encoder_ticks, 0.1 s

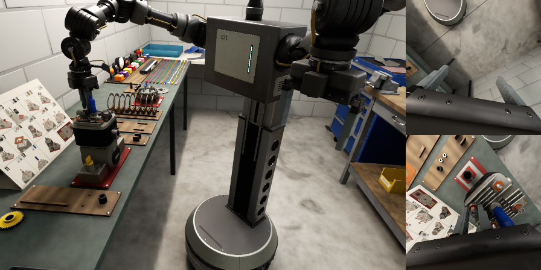R joints 110 20 -121 72 -73 26 128, 629 -246 1066, 0 0 -100, -22 97 0, 21. L joints -20 135 20 103 -72 39 126, 440 486 1226, 0 0 -100, 0 100 0, 110. Torso joints 795. Base. Camera 878 670 1442, -58 -65 -49, -76 65 5
3305,2271,667,2868,1222,2340,3506,21,1823,3588,2277,3220,1228,2493,3478,110,795,0,0,2048

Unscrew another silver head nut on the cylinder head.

3291,2275,697,2858,1196,2322,3714,0,1822,3588,2277,3220,1229,2493,3479,110,795,0,0,2048
